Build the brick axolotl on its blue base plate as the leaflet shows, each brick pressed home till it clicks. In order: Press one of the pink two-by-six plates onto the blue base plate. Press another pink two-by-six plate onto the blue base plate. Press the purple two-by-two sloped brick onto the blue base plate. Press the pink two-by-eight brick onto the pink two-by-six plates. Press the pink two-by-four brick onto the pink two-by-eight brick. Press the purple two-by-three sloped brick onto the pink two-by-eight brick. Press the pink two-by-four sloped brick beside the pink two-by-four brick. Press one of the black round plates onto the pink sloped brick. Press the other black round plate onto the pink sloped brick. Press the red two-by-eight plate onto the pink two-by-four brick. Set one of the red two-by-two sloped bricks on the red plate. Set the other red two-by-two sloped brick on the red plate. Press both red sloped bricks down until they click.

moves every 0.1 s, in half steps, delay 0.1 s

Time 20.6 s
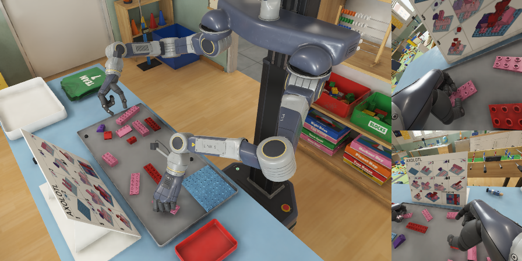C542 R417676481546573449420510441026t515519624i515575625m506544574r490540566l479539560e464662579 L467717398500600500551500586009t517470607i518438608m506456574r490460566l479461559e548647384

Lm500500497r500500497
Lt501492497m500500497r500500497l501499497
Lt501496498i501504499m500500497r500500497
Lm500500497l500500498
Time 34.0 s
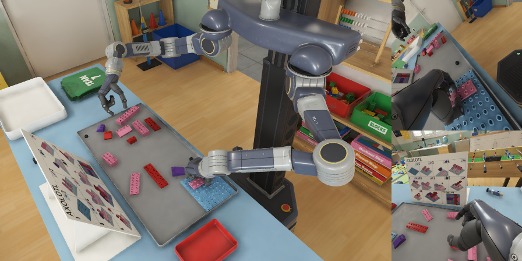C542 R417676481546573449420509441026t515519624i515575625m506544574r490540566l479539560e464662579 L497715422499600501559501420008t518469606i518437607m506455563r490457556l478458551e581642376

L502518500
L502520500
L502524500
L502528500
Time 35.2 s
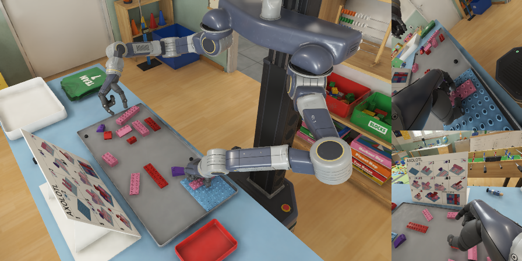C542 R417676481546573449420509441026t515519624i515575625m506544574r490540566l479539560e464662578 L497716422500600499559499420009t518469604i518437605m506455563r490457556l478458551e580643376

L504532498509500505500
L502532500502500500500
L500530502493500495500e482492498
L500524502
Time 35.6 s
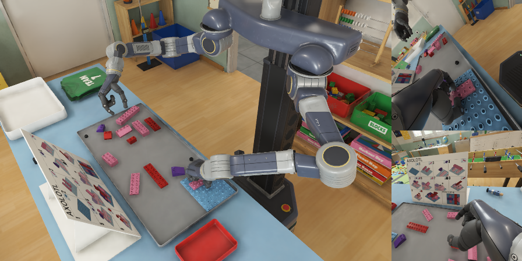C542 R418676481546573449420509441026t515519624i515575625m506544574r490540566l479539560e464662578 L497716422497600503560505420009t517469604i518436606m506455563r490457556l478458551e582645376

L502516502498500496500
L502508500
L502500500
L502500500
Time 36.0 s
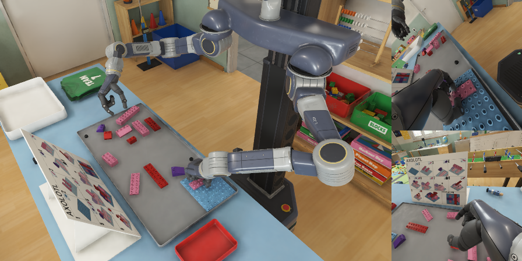C542 R417676481546573449420510441026t515519624i515575625m506544574r490540566l479539560e463662579 L497716422499600501559501420008t517469606i518437607m506455563r490457556l478458551e580642376

hold
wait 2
L502500500t501493497i501507497
Lt500498499i500503499
Lt500501500i500499500
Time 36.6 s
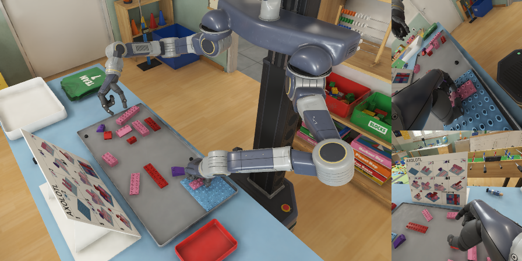C542 R417676481546573449420509441026t515519624i515575625m506544574r490540566l479539560e464662579 L497715422499600501559501420008t517469606i518438608m506455563r490457556l478458551e581642376

Lt500503501i500498500
Lt500504500i500496500
L502498500
Lt500503500
Li500498500m500501502r500501502l500501501
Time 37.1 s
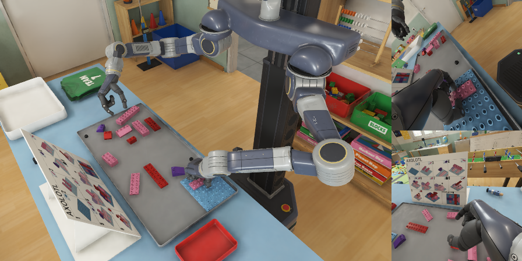C542 R417676481546573449420510441026t515519624i515575625m506544574r490540566l479539560e464662579 L497715422499600500560501420013t517473607i518434608m506455563r490457556l478458551e581642376

Lm500501505r500501504l500501503
Li499499500m500500506l501502506
Lm500500506r500501506l501500504
L500502502m500500505l500500502
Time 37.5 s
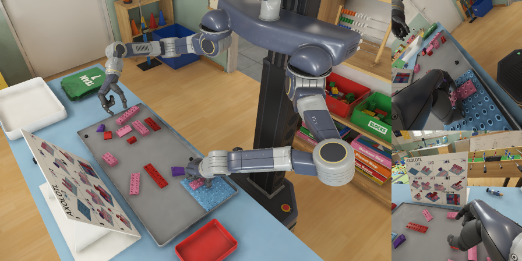C542 R417676481546573449420510441026t515519624i515575625m506544574r490540566l479539560e464662579 L497715422499600501560501420015t517474607i518433608m506456567r490458559l478460554e581642376

Lm500501505r500501505l500500502
Lr500500502
Lr500500502
Lt500499500l500500502
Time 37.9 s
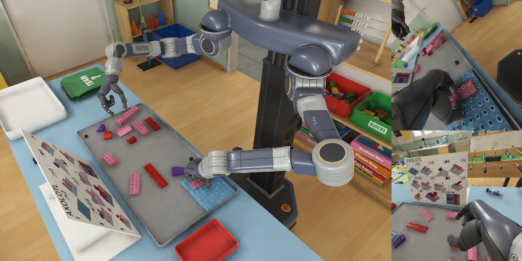C542 R417676481546573449420510441026t515519624i515575625m506544574r490540566l479539560e464662579 L497715422499600501560501420015t517474607i517432608m506456574r490459565l478460557e580642376

L500494500t500498499i500501499l501501502
L496482500500498500500t500496499i500504499m500500499r500500499l501501501
L482472500500490500500t500493498i501507498m500500497r500500497l501500498
L462472500500480500500t501493498i501507498e472470499
L444474500500472500500t500501500i500500501m500500501r500500501l500500501
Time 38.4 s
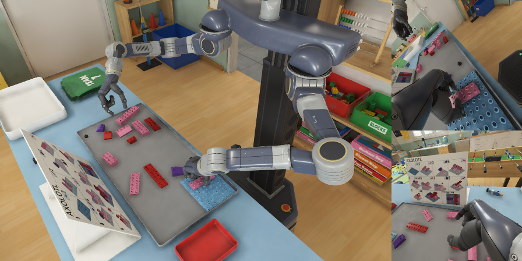C542 R417676481546573449420510441026t515519624i515575625m506544574r490540566l479539560e464662579 L495712422499600501562501422010t517471606i518436607m506456573r490460565l479461558e579640376

L434480501500466500500t500504502i499496502l500500502
L430484499500464500500
L430486499500464500500t500502501m500500501l500500501e437462513
L429490497500464500500e435458517
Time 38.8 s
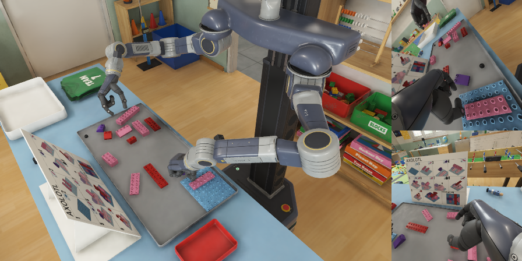C542 R417676481546573449420510441026t515519624i515575625m506544574r490540566l479539560e464662579 L481708422500600501579500439010t517471606i517435608m506456574r490460565l479461559e568633376

L429492497498464500500e432460523
L432494499498464502500e431460530
L430494499500464502500e433464533
L430494499500464500500
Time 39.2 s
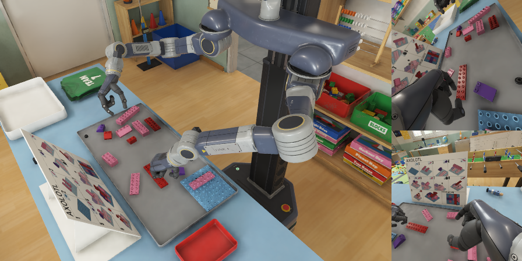C542 R417676481546573449420510441026t515519624i515575625m506544574r490540566l479539560e464662579 L463706421500600500594500466011t517472606i517434608m506457574r490460566l479461559e550622383

L430496499498464500500
L432498499498466502500
L436500499500466502500e439492547
L443502498500470500500e448496544
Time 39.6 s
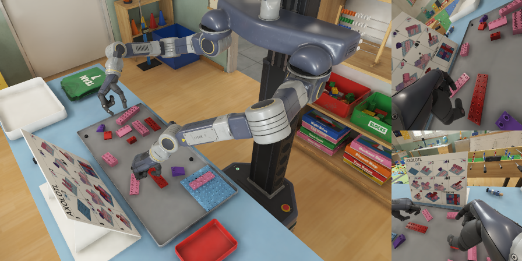C542 R417676481546573449420510441026t515519624i515575625m506544574r490540566l479539560e464662579 L446705421500600500600500492011t517472606i517434608m506457574r490460566l479461559e535618393

L454502499498476502500e459508535
L468506499498482502500e472520521
L482508498500488500500e483524510
L492506499500494500500e490518505
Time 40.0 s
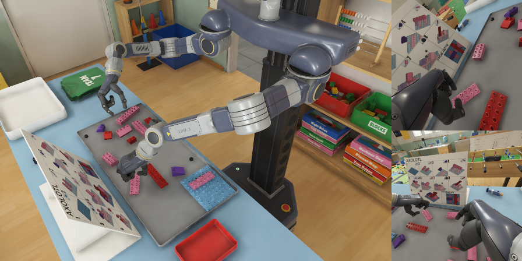C542 R417676481546573449420510441026t515519624i515575625m506544574r490540566l479539560e464662579 L437706421500600500600500507011t517472606i517434608m506457574r490460566l479461559e530620398

Le496508502
hold
hold
hold
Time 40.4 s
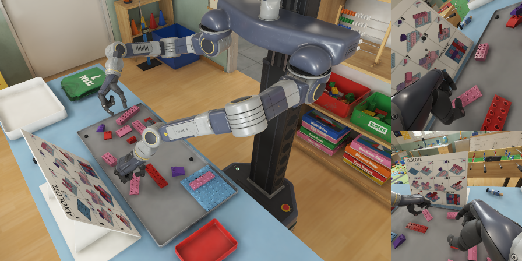C542 R417676481546573449420509441026t515519624i515575625m506544574r490540566l479539560e464662579 L436707421500600500599500510011t517472606i517434608m506457574r490460566l479461559e529621398

hold
hold
L504498498
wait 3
L504510502500498500500
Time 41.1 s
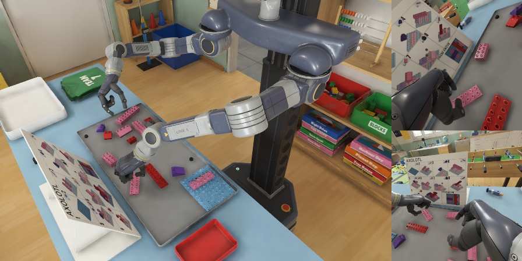C542 R417676481546573449420510441026t515519624i515575625m506544574r490540566l479539560e464662579 L436707420500600500599500510011t517472606i517434608m506457574r490460566l479461559e529621398

L504522502
L504530502
L504530500
L504526500
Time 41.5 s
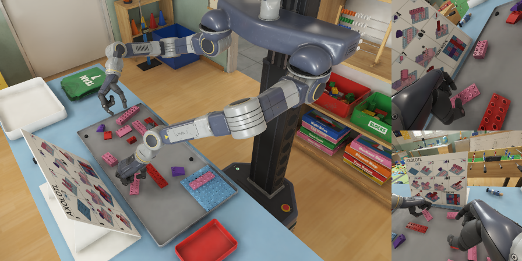C542 R417676481546573449420510441026t515519624i515575625m506544574r490540566l479539560e464662579 L436712421501600500599499511011t517472606i517434608m506457574r490460566l479461559e528625399

L502520500
L502514500
L504510500
hold
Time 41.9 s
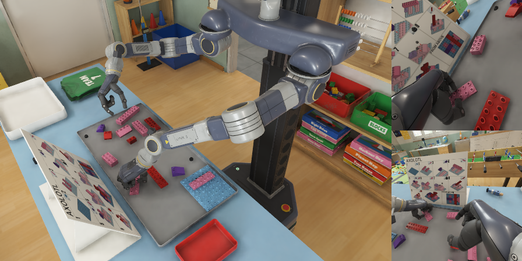C542 R417676481546573449420510441026t515519624i515575625m506544574r490540566l479539560e464662579 L436717421500600500599500511011t517472606i517434608m506457574r490460566l479461559e527627399

hold
Lt500496500i500504500
Lt500495500i501505500
hold
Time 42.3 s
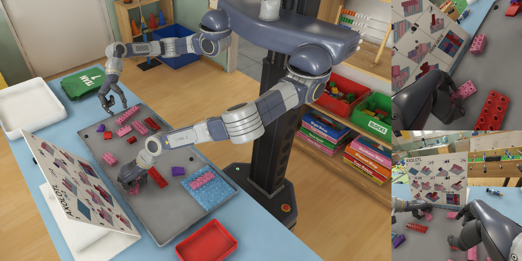C542 R417676481546573449420509441026t515519624i515575625m506544574r490540566l479539560e464662579 L436717421500600500599500511009t517470606i518436608m506457574r490460566l479461559e527627399

Lt500501499i500500501
Lt501498498i500503498m500500499l500500499
Lt501494497i501506497m500500497r500500497l500500497
Lt501491496i501508496l501500497
Lm500500497
Lm500500497r500500497l501499498
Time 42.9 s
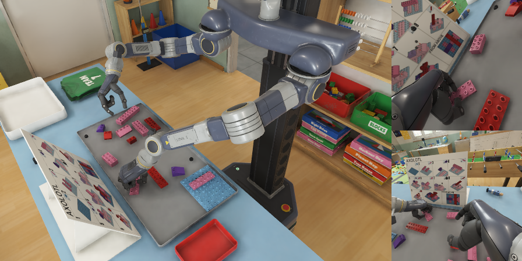C542 R417676481546573449420510441026t515519624i515575625m506544574r490540566l479539560e464662579 L436717421500600500599500511007t517469606i518438607m506457571r490460563l479461557e527627399

L502500500t501493497i501507497m500500497l501499498
Lt501492496i501508496m500500497r500500497l500500498
L502498500m500500497r499500497l500500498
L502490500m500500497l500500498
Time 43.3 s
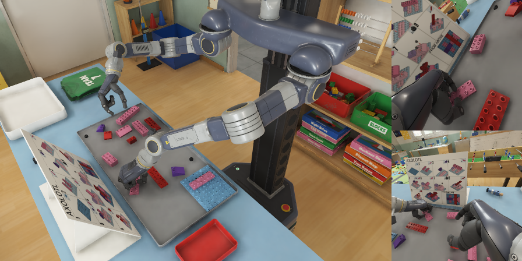C542 R417676481546573449420509441026t515519624i515575625m506544574r490540566l479539560e464662579 L436717421500600500599500511007t517469606i518438607m506456568r491460561l479460555e527627399

L506480499500502502500t501494497i501507497m500500497r500499497l500499498
L526472497500510502500t501497498i501504498m500500497l500499498
L551470492500520500500t501498499i501503499m500499498
L573474488500528500500r499499499l500499499
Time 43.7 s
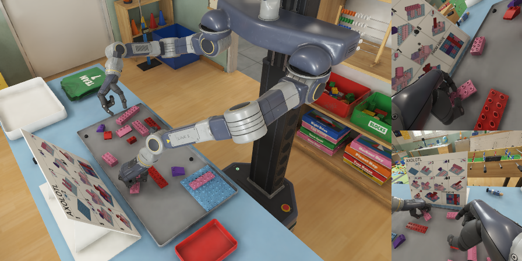C542 R417676481546573449420510441026t515519624i515575625m506544574r490540566l479539560e464662579 L438714420500600500600500508007t517469606i518437608m507456564r490459557l479459552e530625397

L585482487500534500500t501497498i501504498
L589490486500536500500t500496498i500505498r499499499
L589492486500538500500t500495497i500506497r500499499
L589494486502538498500t500494497i501507496
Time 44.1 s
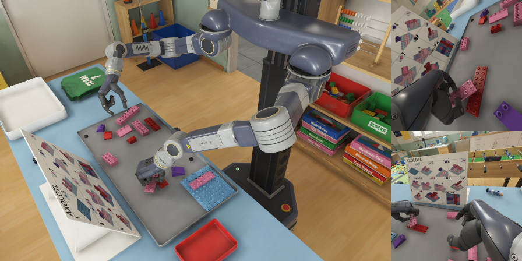C542 R417676481546573449420509441026t515519624i515575625m506544574r490540566l479539560e464662579 L455710417500600499599500484008t518469606i518437608m506456563r490458556l478458551e546623385

L589496486502538498500t501493497i502508496e587534465
L591498486500538500500r500499500
L591498486500538500500t501491496i502510496
L591500486502538498500
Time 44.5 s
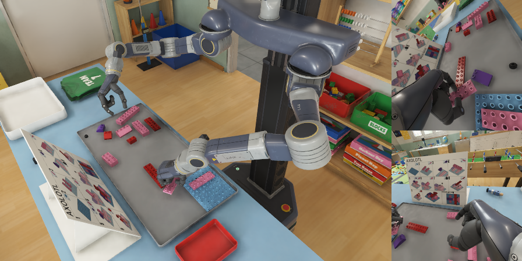C542 R417676481546573449420510441026t515519624i515575625m506544574r490540566l479539560e464662579 L475709414499600499590500457008t518469606i518438608m506455563r490457556l478458551e566629377

L589502486502536498500e578534494
L585502489500536498500
L581504489500534498500
L567506491502528498500
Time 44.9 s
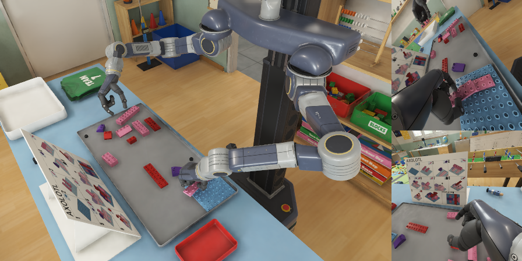C542 R417676481546573449420510441026t515519624i515575625m506544574r490540566l479539560e464662579 L496709411500600499573499431008t518469607i518438608m506455563r490457556l478458551e588638376

L553506492502522498500
L538508494500516500500
L522508496500510500500t500493497i501507496m500499499
L512504499t500496498i501505497e500498500
